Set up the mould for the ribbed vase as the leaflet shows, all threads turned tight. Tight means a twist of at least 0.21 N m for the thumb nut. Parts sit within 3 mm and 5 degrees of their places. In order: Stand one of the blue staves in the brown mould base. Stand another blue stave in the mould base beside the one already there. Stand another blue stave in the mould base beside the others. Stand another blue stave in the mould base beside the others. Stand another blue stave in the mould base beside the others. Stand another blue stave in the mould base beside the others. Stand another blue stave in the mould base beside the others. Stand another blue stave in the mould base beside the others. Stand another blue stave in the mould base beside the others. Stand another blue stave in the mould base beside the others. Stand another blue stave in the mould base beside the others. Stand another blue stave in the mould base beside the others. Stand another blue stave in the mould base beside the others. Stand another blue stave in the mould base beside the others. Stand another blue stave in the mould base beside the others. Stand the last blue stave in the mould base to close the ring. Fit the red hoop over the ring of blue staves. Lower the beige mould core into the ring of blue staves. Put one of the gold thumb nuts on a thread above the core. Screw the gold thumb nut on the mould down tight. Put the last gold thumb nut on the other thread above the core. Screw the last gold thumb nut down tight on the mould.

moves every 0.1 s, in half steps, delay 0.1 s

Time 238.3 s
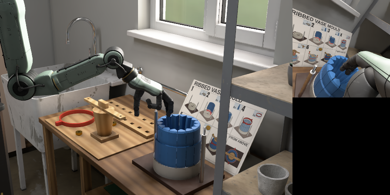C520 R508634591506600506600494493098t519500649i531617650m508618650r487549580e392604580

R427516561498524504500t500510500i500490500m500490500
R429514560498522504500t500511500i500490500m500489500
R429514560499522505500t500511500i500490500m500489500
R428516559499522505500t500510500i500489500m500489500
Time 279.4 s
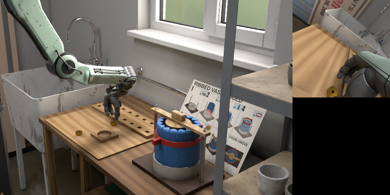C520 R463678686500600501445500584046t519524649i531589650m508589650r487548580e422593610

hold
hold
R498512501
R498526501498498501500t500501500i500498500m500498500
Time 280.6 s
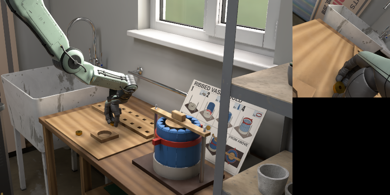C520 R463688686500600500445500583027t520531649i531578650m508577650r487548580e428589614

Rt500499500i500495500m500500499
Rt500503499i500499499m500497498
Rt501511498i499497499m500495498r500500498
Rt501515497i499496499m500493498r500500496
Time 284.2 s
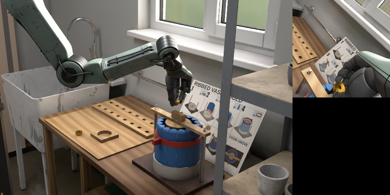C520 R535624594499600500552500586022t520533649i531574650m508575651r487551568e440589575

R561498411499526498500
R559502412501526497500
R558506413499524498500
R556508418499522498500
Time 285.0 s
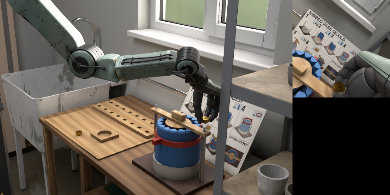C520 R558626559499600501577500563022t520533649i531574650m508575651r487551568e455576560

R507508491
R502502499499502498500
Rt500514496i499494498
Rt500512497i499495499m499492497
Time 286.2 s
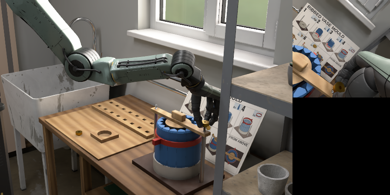C520 R557629558504600498579499562023t520533649i531575650m507575651r487551568e452579561

R500506500t501517496m500490496
R500506500
R500506500
R500504500
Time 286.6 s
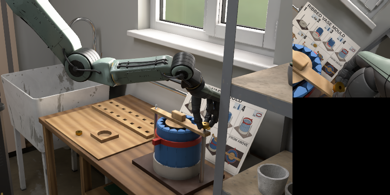C520 R557631558503600498579499562022t520533649i531574650m508575650r487551568e452579561

R500502500
hold
hold
R500504500
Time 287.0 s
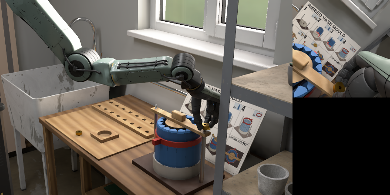C520 R557631558503600498579499562022t520533649i531574650m508575650r487551568e452579561

R500508500
R500508500
R500506500500504500500
R500502500500526500500
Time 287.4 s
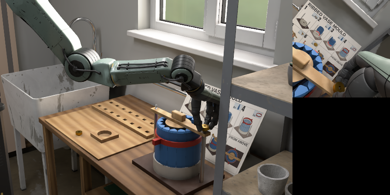C520 R557633558503600498579499561022t520533649i531574650m508575650r487551568e452580561

R501502502500552500500
R501502502500562500500
R500502500498564501500
R500502500498562501500
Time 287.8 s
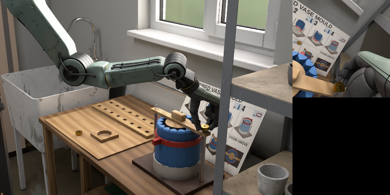C520 R557633558502600497596499528022t519533649i531574650m508575650r487551568e446585565

R500502500499562498500
R500502500499562498500
R500502500498560501500
R500502500498560501500
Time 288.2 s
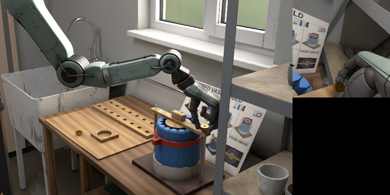C520 R557633558501600497598499481022t519533649i531574650m508575650r487551568e442588572

R500502500498560501500t501515496m500491497
R500500500498542501500t501507498i500497499m500496498
Rt500499500i500501500m499500500
R500500500500504500500m500501500
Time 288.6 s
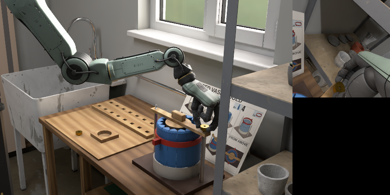C520 R557633558499600496585499448023t519532649i531574650m508576651r487551568e444587577

Ri500501500
Rt501500500i500501500m500501500
Rt500498500i500502500m500502500
Rt500495500i500507500m500507499r500499502
Rt500494500i500508500m500507499r500498506
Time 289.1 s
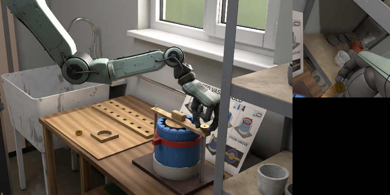C520 R557633558499600496585499447027t519531649i531576650m508578651r487551568e444587577

Rt500498500r500499506
R500498500500498500500t500501500i500502500m500501500r500499507
R498500501497480502500r500499506
R498500501493454504500t500502500r500499505
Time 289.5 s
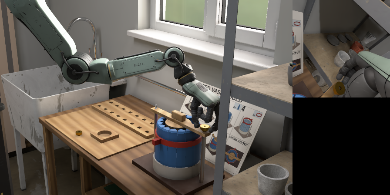C520 R557633558499600496585499448038t519527649i531584650m508584650r487550574e444587577

R497502502491440505500
R497500502490438503500
R498500501491438501500
R498500501490438499500
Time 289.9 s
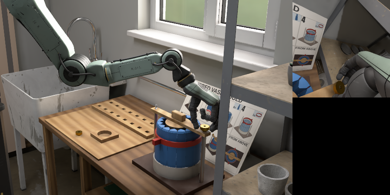C520 R557633558498599489599500485036t519529649i531584650m508584650r487549579e442588574

R497502502490438499500
R496500500492440498500
R500498500494458497500
R505500501497482499500
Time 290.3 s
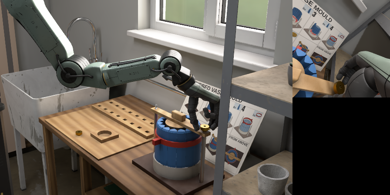C520 R556633558506598482595500532036t519529649i531584650m508584650r487549579e442588570

R509500523
R514500547500498500500
R529500546500496500500
R550498526t501505499
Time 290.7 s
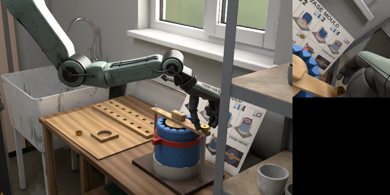C520 R558633563508598481591500540040t519524649i531584650m508584650r487549579e443587571

R554498494502498499500t499507499
R544500460501496497500t496508499
R512500442499496498500t493504499
R475500443500496500500t493499500
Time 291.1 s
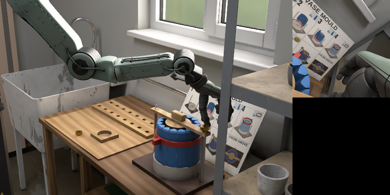C520 R568633564509598482590500543032t524533648i531584650m508584650r487549579e452580570

R449502469500496500500t495495500
R439504506500496500500t498492501
R457502537500496500500t501493501
R485502558t504495501
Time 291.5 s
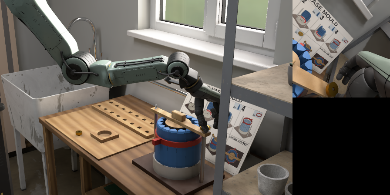C520 R560633557510598482589499545033t514531648i531584650m508584650r487549579e446585567

R519502552500498500500t506499501
R547502533500496500500t506505500
R555500498500496500500t503508499
R547500465500496500500t498511499
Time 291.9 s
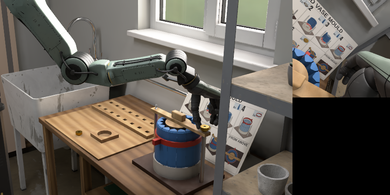C520 R562633567510598482588500548045t523520650i531584650m508584650r487549579e447584571

R519500445t493508499
R483500440500496500500t490501500
R455502459500496500500t492495501
R439504492500496500500t495490502
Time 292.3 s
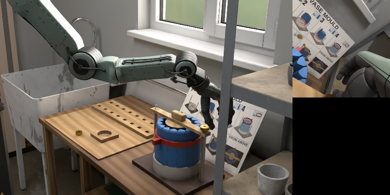C520 R567633559510598482587500550025t520539647i531584650m508584650r487549579e452580567

R451504531500496500500t499489502
R476504558500496500500t503492501
R512502556t505497500
R543502537499496503500t506503500
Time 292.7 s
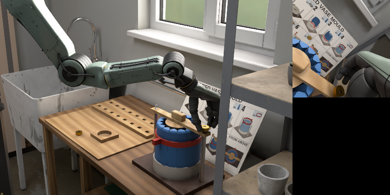C520 R557633562512598483585499553042t513523649i531584650m508584650r487549579e444586569

R554500505t504508499
R551500472502496499500t499511499
R528500449501496497500t492512498
R495502436499496498500t490505499
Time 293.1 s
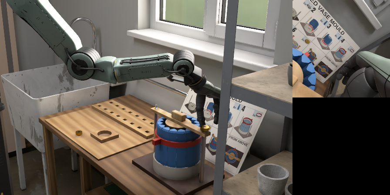C520 R566633566510598483584500555037t531527649i531584650m508584650r487549579e453580569

R462502451499496498500t489496501
R440504482500496500500t492490502
R444504524500494500500t496488503
R469504553t502490502
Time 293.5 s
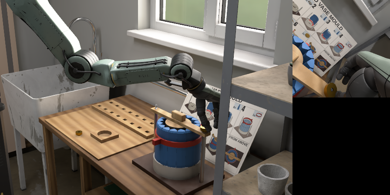C520 R561633557512598483582499557029t514535647i531584650m508584650r487549579e448583565

R506504557501498502500t505495501
R536502546501496502500t507501500
R553502515500496500500t506508500
R555502479500496500500t501514499
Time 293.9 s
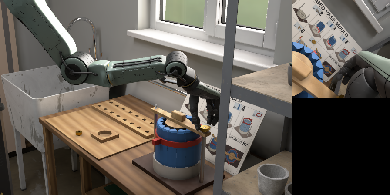C520 R560634567512598484581500559049t520516650i531584650m508584650r487549579e447584569

R536498444499496498500t493515498
R509496416t487512498
R468498433499496498500t487498500
R432506482t492493501
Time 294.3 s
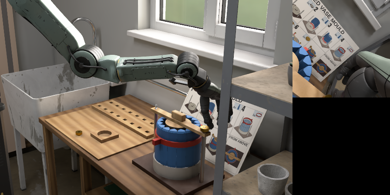C520 R567633559513598483579500561026t523538647i531584650m508584650r487549579e454578565

R436504514t498494501
R469500518t501495501
hold
hold
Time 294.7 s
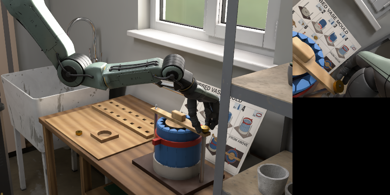C520 R556633558514598484579499562034t518530648i531584650m508584650r487549579e445586565

R501504495501500502500
hold
hold
R495496503
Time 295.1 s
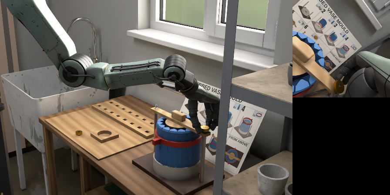C520 R556634557513598484579500562036t519529648i531584650m508584650r487549579e445585565

hold
hold
R504502500
R507502508
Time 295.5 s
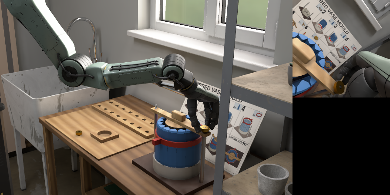C520 R556634558513598484579500562036t519529648i531584650m508584650r487549579e444586565

R505500527
R503500545
R516500546t501502500
R534500538t501504500
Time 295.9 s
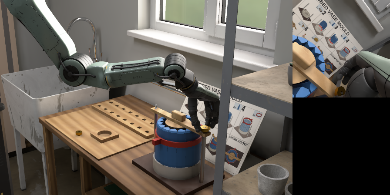C520 R557634563513598484579500562039t519525649i531584650m508584650r487549579e445586568

R548500514t500507500
R550498494t498508499
R537488488t494507499
R512476486t492503499
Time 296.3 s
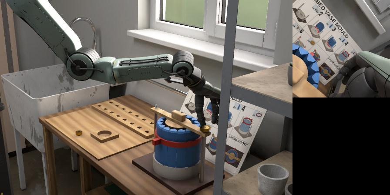C520 R565634568512598484579500562035t525529649i531584650m508584650r487549579e452580569

R464480466t498499500
R428492445t500497500
R440516457
R473530479t501493501
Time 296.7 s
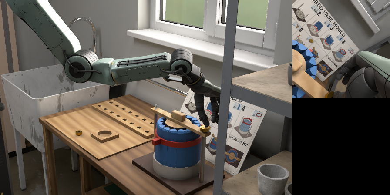C520 R560630560514598484579499562030t518535648i531584650m508584650r487549579e448583566

R497524495
Rt500499500
hold
hold
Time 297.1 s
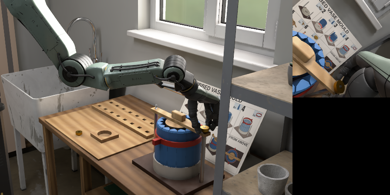C520 R557635558513598484579500562036t519528649i531584650m508584650r487549579e445585565

hold
hold
R504502500
R507502500
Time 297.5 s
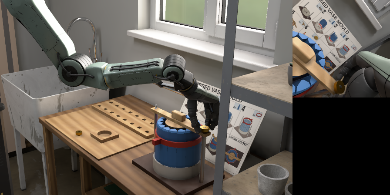C520 R556634558513598484579500562036t519528648i531584650m508584650r487549579e445585565

hold
hold
hold
hold
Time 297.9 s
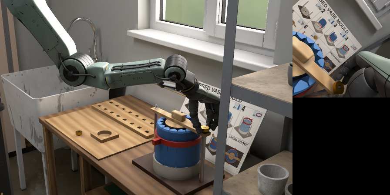C520 R557635558513598484579500562036t519528648i531584650m508584650r487549579e446585565

R499498498510500508500
R498498497518500515500t500501500i500498500m500498500
R500500496522500517500t500505500i500494500m500495500
R501502495521500516500m500495500
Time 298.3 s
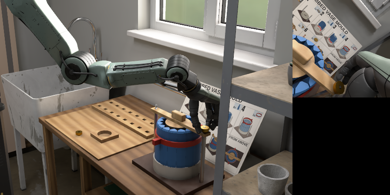C520 R557634558508599490579500562036t519528648i531583650m508583650r487549579e449582563

R502498496512500509500t500504500i500494500m500495500
Rt500504500i500499500m500495500
Rm500495500
Rt501506499i499494499m500497499
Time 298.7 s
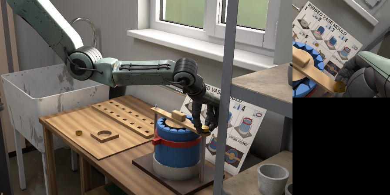C520 R557635558500600500579500562025t519533649i531578651m508577650r487549579e453578560

Rt502520494i498487496m500491495r500500497
Rt504530489i497482494m499485493
Rt504531488m499485493r500500496
R499498498500504500500t504532488i497482494m499484493r500500497
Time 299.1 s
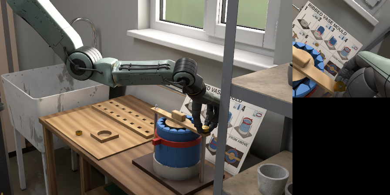C520 R557635558500600500579500562021t519536648i531576650m508576649r487549577e453578560

R500498500500528500500r500500497
R500498500500552500500t504532488i497481494m500484493r500500497
R498498501500562500500t504535486i497480493m500483493r500501497
R498498501500564500500t504538484i497478492m500482492r500501497
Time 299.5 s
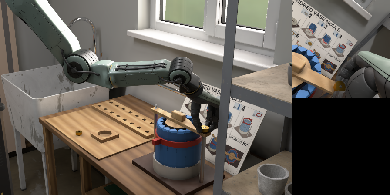C520 R556635558500600501589500545020t520536648i531576650m507575649r487549573e449582563

R500498500498562501500m500481491r500501497
R500498500498560501500r500501497
R498498501497560499500t506538484
R497498499498562501500
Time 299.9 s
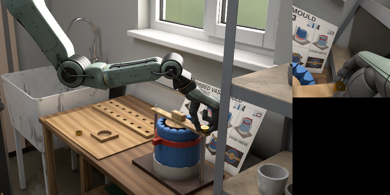C520 R556635558500600501600500499020t517536648i532575650m508575650r487550569e442588569

R499498498500562500500r500501499
R499498498500562500500
R499498498498562501500t511538484i495481493
R498498497498564501500
